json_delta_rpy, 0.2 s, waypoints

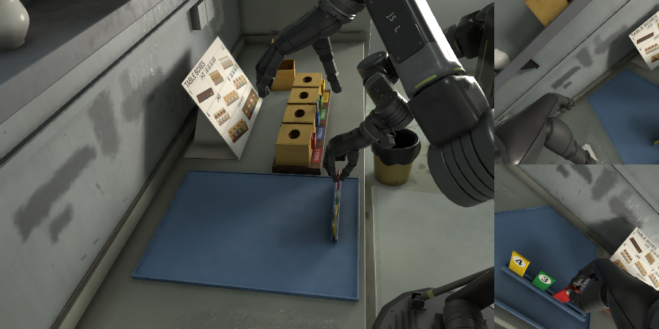R 380 21 96, 11 1 -99, 99 4 11, 0, tips 15 39 124, 24 53 126, 7 53 125, -10 40 60, -21 39 54. L 433 292 473, 0 0 -100, -100 0 0, 96, tips 15 12 123, 21 -106 124, 4 -106 125, -13 -107 122, -28 -104 102. Base. Camera 332 990 793, 24 -80 -56, -97 -23 -9

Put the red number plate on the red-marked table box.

{"right": {"position": {"x": -0.1, "y": -0.5, "z": 4.0}, "rotation": {"roll": 0.0, "pitch": 0.1, "yaw": 0.0}, "thumb": {"thumb_x": 1.2, "thumb_y": 15.7, "thumb_z": -5.5}, "index": {"index_x": -2.4, "index_y": -9.1, "index_z": -3.5}, "middle": {"middle_x": -0.9, "middle_y": -7.4, "middle_z": -3.5}, "ring": {"ring_x": 0.0, "ring_y": 1.0, "ring_z": -3.0}, "little": {"little_x": 0.0, "little_y": 1.0, "little_z": -2.0}}, "left": {"position": {"x": -0.1, "y": 0.1, "z": -0.2}, "rotation": {"roll": 0.1, "pitch": 0.0, "yaw": 0.0}}, "base": {"forward": -0.1, "left": 0.0, "turn_left": 0.0}}
